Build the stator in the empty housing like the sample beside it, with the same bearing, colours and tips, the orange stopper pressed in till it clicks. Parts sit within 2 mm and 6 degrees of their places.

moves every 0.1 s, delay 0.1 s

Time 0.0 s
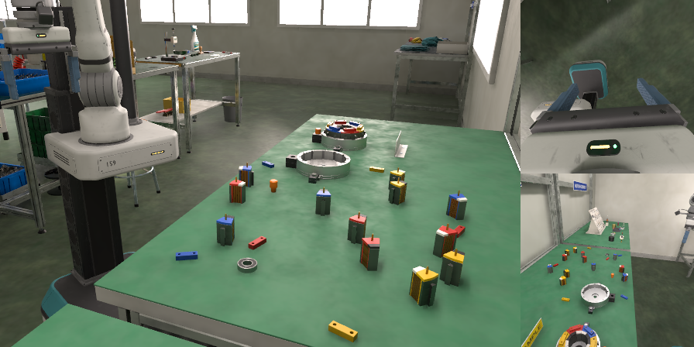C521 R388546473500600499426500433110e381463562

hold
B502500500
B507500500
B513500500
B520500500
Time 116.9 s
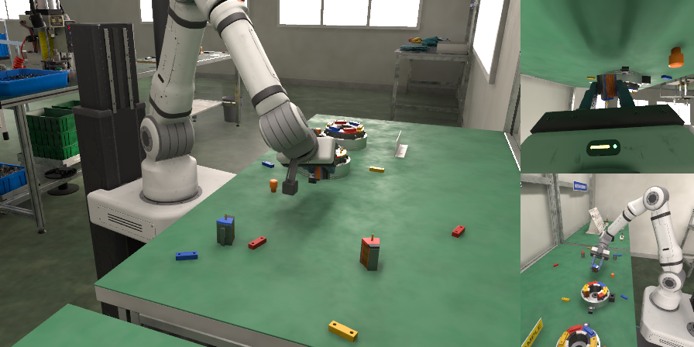C521 R532587472543553573411511544035e467492483

R499516499515503503500
R499521500509501502500
R500518501504500502500
R500511501
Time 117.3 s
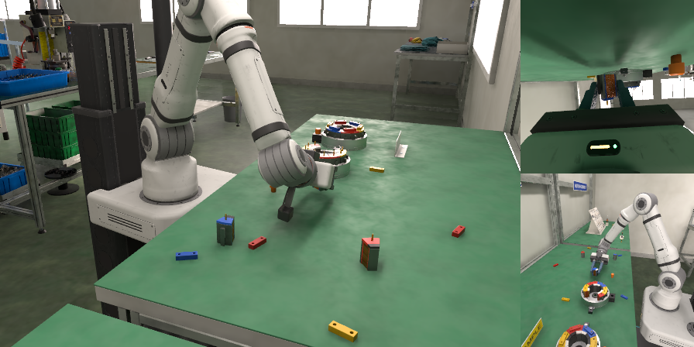C521 R532594472543543579412501547035e472498474

R500503500500500500500
R499501500
hold
hold
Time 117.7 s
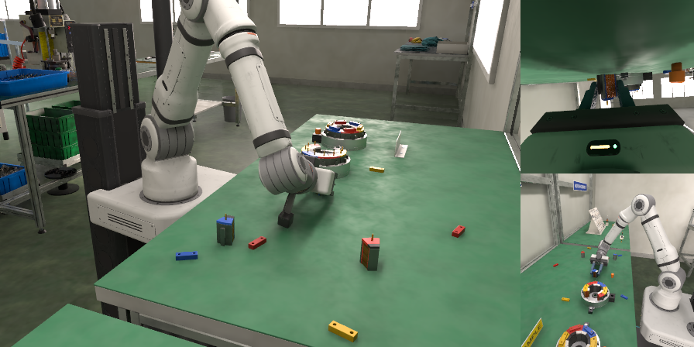C521 R532595472543543579412501547035e473499473

hold
R500501500
R500503500
R500504500
R500504500
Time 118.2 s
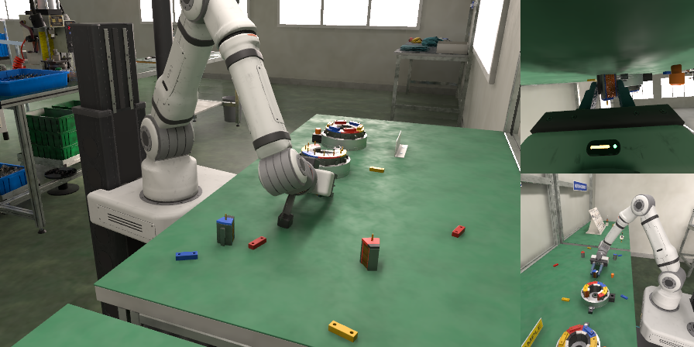C521 R532596472543543579412501547035e473499472

hold
R500499500
hold
hold
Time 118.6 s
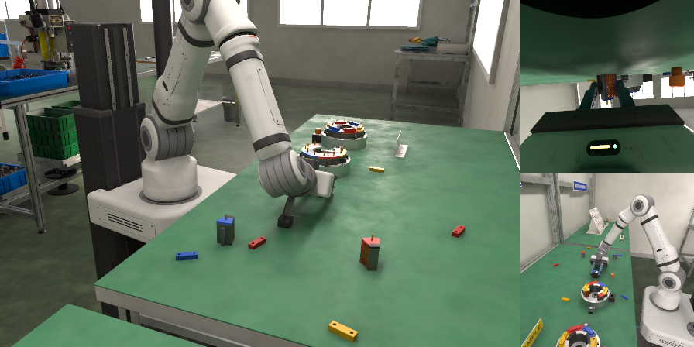C521 R532596472543543579412501547035e473499472

hold
hold
hold
R500500500500500500513
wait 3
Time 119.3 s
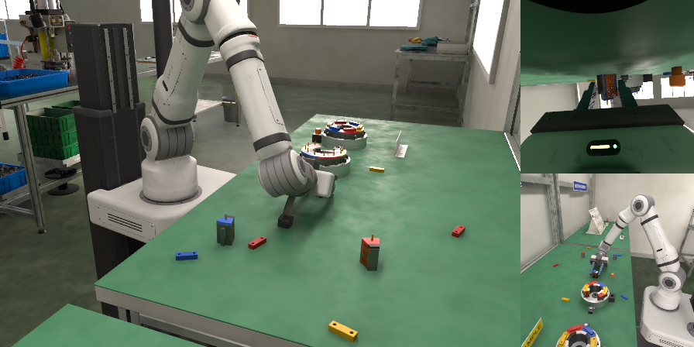C521 R532597472543543579412501547048e473499472

R500499500
R500495500
R500488500
R500475500
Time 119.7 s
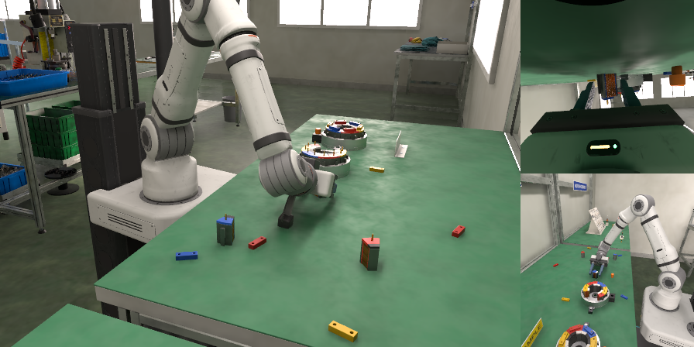C521 R532595472543543579412501547048e473498474

R500466500499501501500
R500467501495501504500
R500476501492501507500
R501489501488502510500
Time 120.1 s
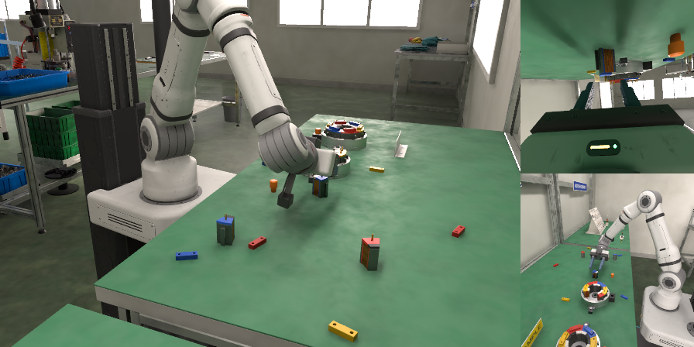C521 R532585472543546578412500548048e468493480

R501499500484503512500
R500504501481503514500
R500504501481503514500
R500504500480504514500
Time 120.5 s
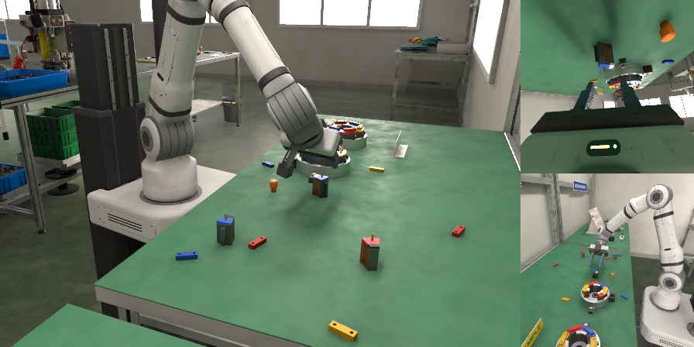C521 R533583472534570562415495552048e463487494

R500503499480505514500
R500503499480505514500
R500503499480505513500
R500503499479505513500
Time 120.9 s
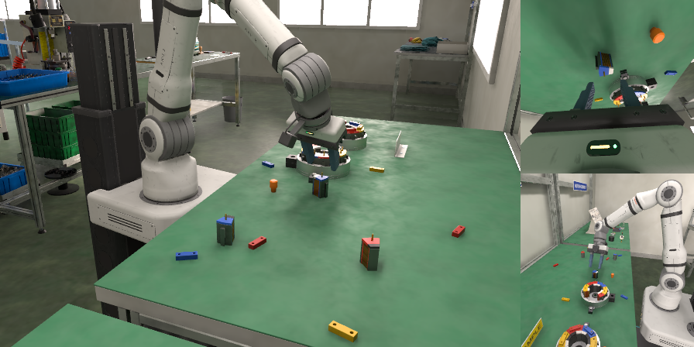C521 R533584472523588541419493559048e460485501

R500502499479505512500
R500502499480505511500
R500503499483505509500
R499503499487503507500
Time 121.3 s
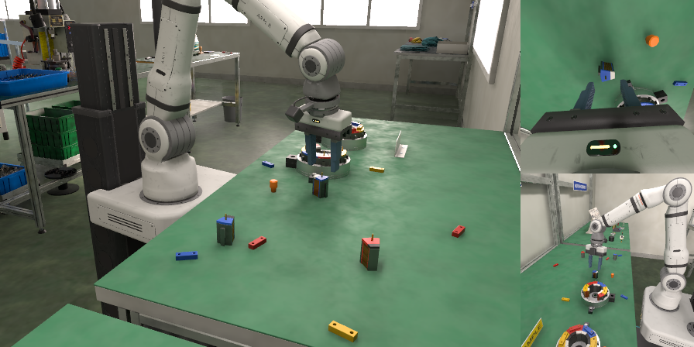C521 R533585472507599510425498567048e459483508

R499502499491502505500
hold
R500501500
hold
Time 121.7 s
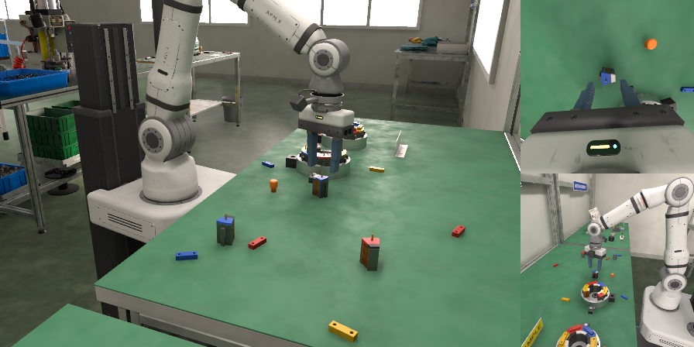C521 R532586472501600500427501569048e460483509

hold
hold
R500504500
R500508500
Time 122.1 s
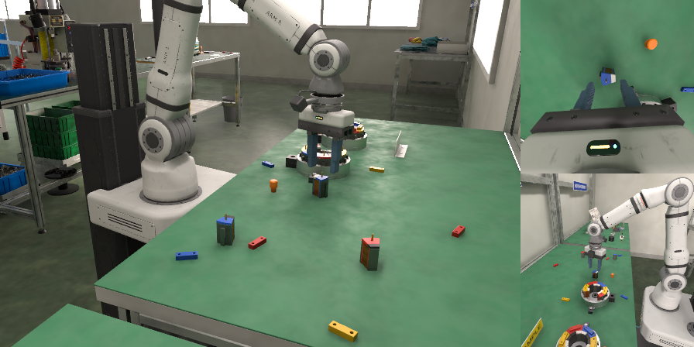C521 R533587472501600500427501569048e460483509

R499513500
R499516500
R499515500
R500512500
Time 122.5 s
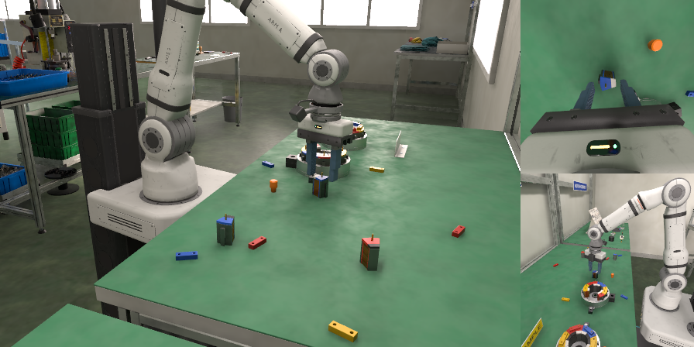C521 R532592472501600500427501569048e463484508

R500508500
R500504500500500500460
R500501500500500500460
R500500500500500500460
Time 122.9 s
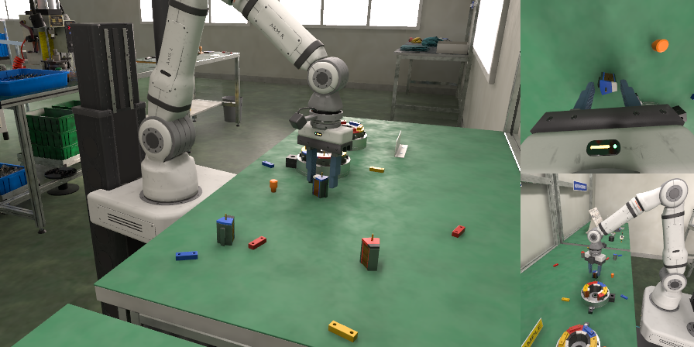C521 R532595472501600500427501569042e464485507

R500500500500500500460
R500499500500500500466
hold
hold
R500495500
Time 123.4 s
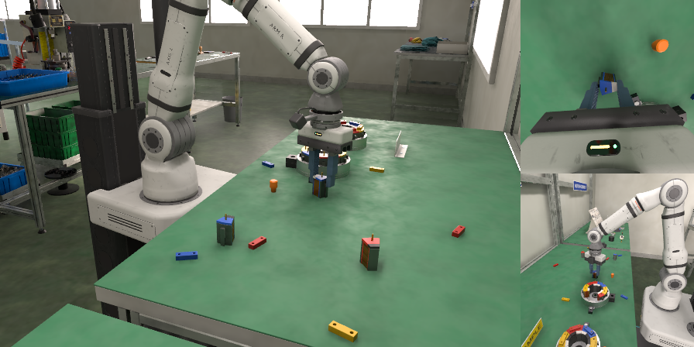C521 R532595472501600500427501569033e464485507

R501489502500499500500
R503475508500494500500
R506463517500488500500
R511458533500477500500
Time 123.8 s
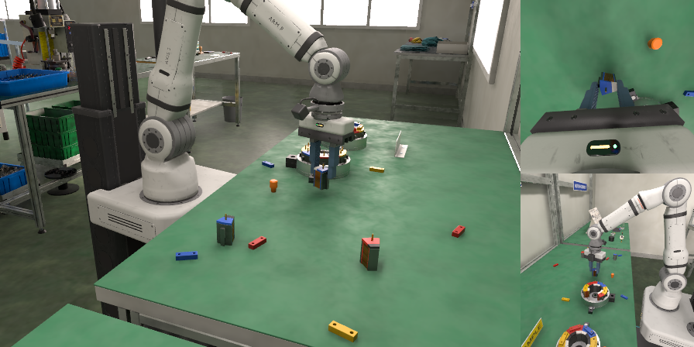C521 R534586475501600500422501562033e460483510

R516463548500467500500
R520476558500460500500
R521488562500457500500
R521497563501456501500
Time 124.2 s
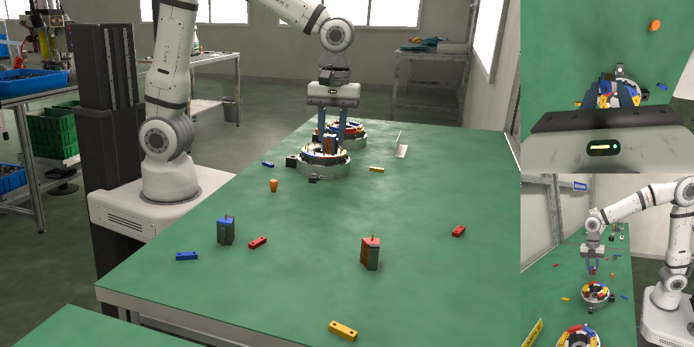C521 R540575493501600499403501523033e457482515

R520500560501458500500
R516505548501467500500
R511510534501476500500
R506518518501487500500
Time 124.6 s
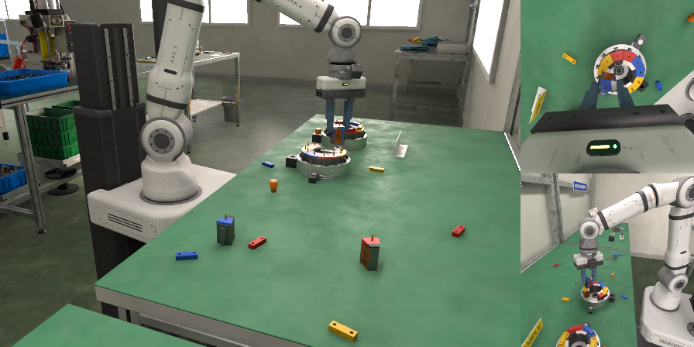C521 R548577516500600500405500468033e462483519

R502524507500494500500
R500521501
R500513500
R500506500
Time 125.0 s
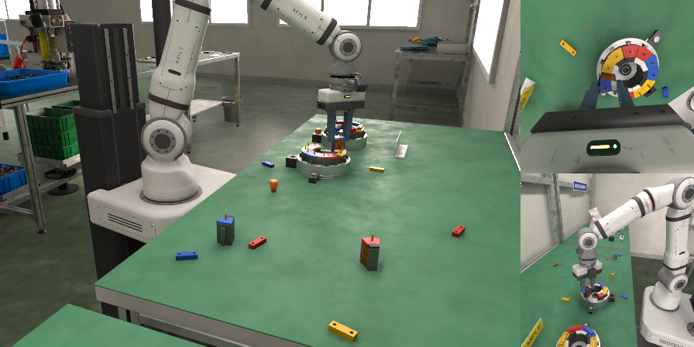C521 R549585518500600500407500463033e466484519

hold
hold
R500500499
R501499498500501499500
R501500498
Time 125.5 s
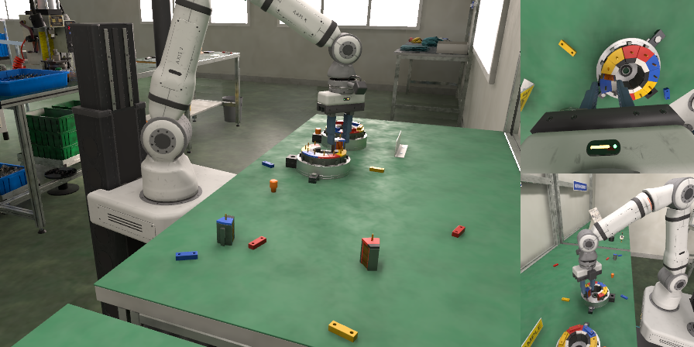C521 R549585518501600500407501463033e466484519

R501502499
R500504500
R500505500
R499505500
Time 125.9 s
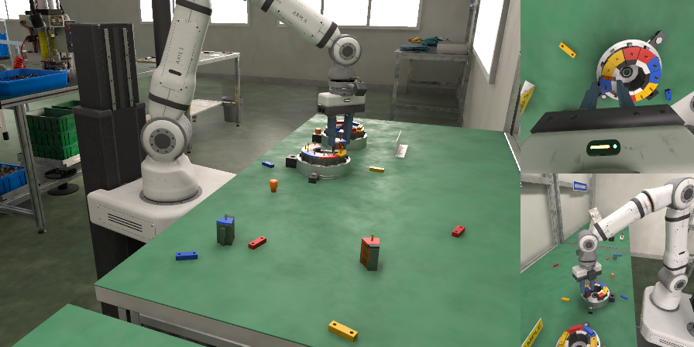C521 R550586517501600500407501463033e467485519

R499505500
R500505500
R500504500
R500504500
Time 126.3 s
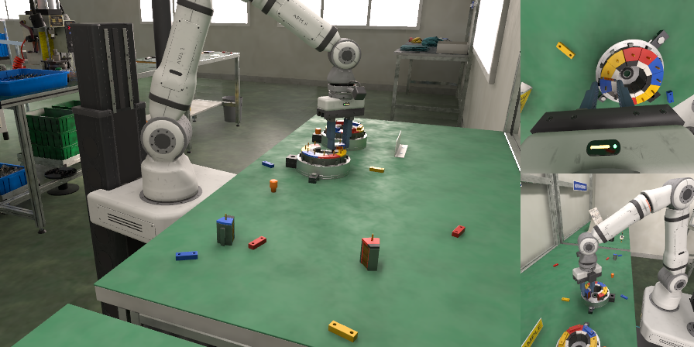C521 R549589517501600500407501463033e468485519

R500505500
R500505500
R500505500
R500503500
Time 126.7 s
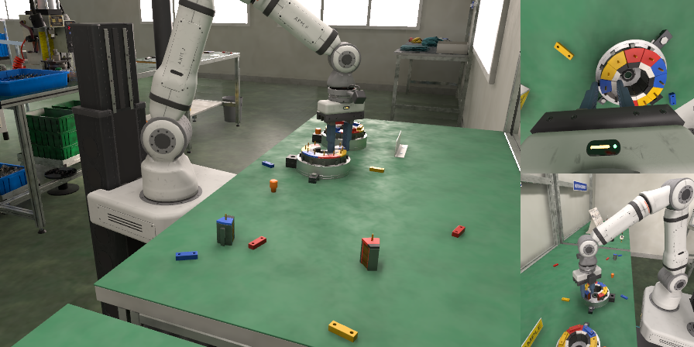C521 R549591517501600500407501463033e469485519

hold
hold
R500500500
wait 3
R500500500500500500510
R500500500500500500507
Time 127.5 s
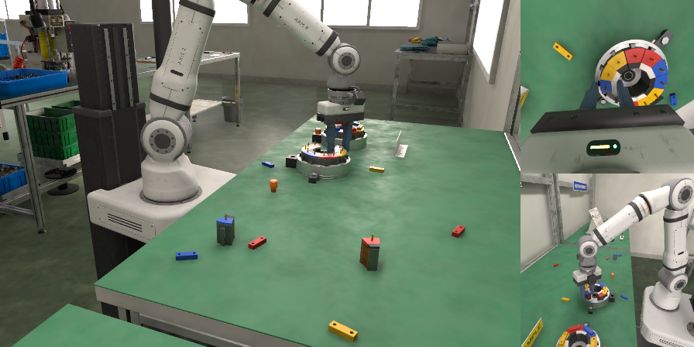C521 R549591517501600500407501463033e469485519

hold
hold
R500498500
R500494500
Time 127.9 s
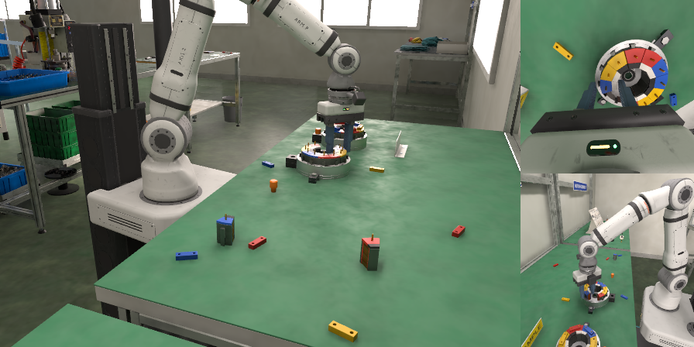C521 R549591517501600500407501463040e469485519

R500487499
R500478495500499500500
R499475486500496500500
R499481471500492500500
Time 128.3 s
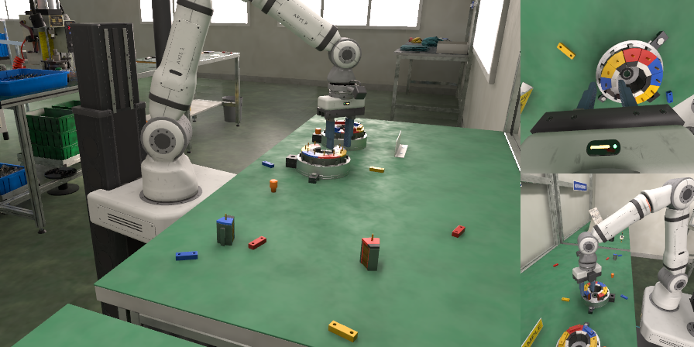C521 R549585516501600500407501462040e465484519

R499491456500487500507
R498497443499484500500
R497499436499481500500
R497500432499480501500
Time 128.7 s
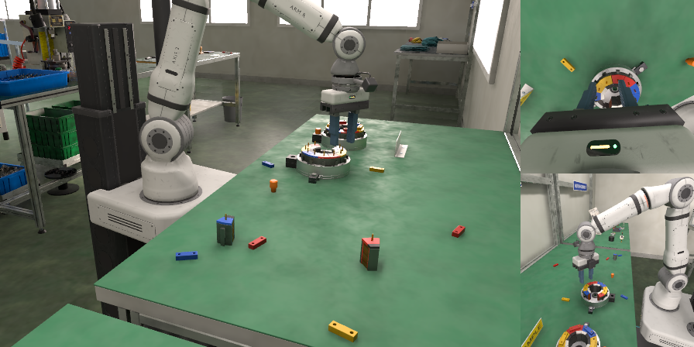C521 R549581500502600500414501448044e465484515

R498501431500480501500
R498501431500481501500
R497500431499481500500
R498500431499480500500
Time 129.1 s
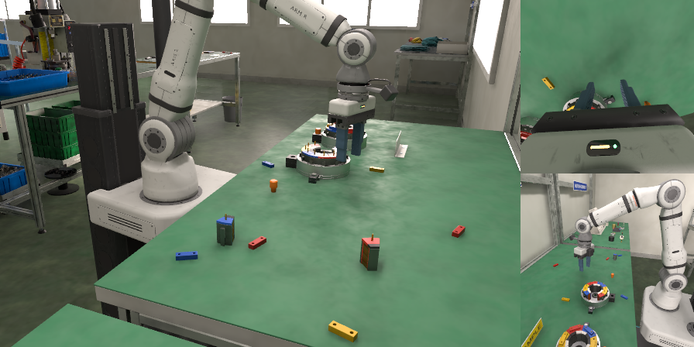C521 R547581469501600500434501425047e470487504

R498500432499480500500
R498502431499480500500
R498503431499480500500
R497505431499480501500
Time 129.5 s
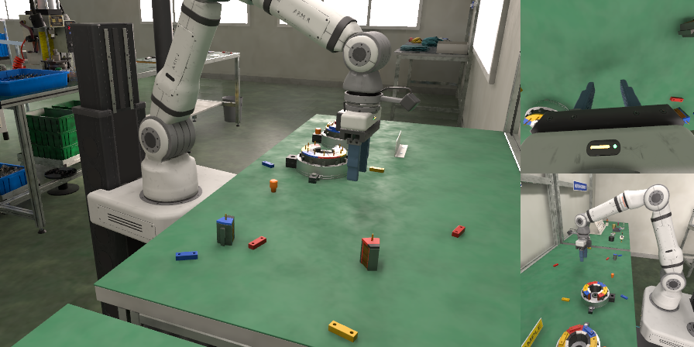C521 R545581445501600500455501411047e474490495

R498506431499480501500
R498507432500481500500
R498508437500482500500
R498508447499485500500
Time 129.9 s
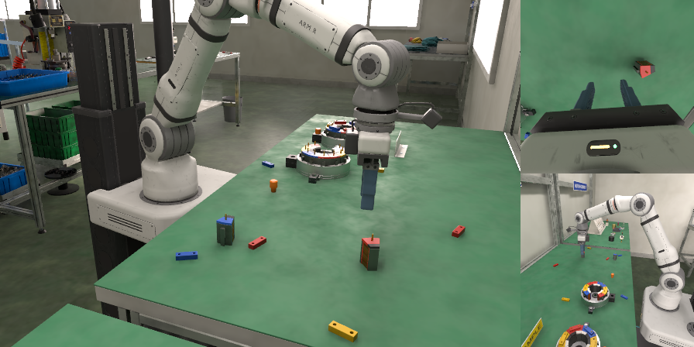C521 R543583413501600500484500401047e481501475

R499506461499488500500
R500503478499493500500
R500502490
hold
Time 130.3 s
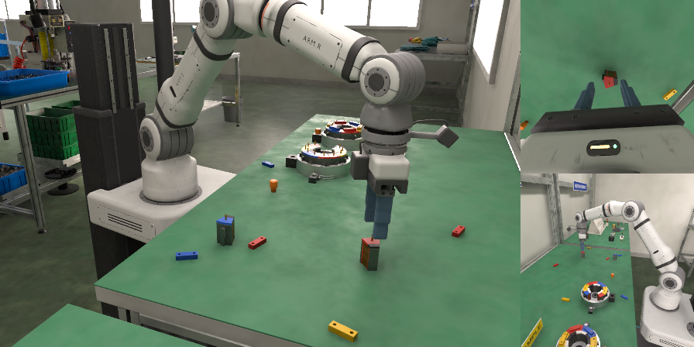C521 R542586400500600500499500400047e483507469

hold
hold
hold
hold
